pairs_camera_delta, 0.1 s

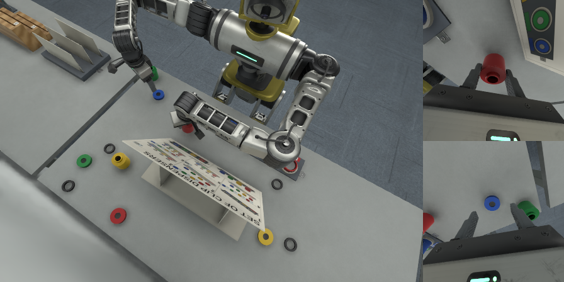R -264 -241 802, 4 35 94, -65 -70 28, 72. L -95 -69 770, -11 18 98, -95 27 -16, 51. Base. Camera 744, 4 -41 -91

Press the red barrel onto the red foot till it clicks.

R: position x=-4 y=-26 z=+11 rotation rx=+1.0 ry=+4.7 rz=+6.7 | L: position x=+41 y=+25 z=-20 rotation rx=+0.1 ry=+0.2 rz=-0.1 grip=-10
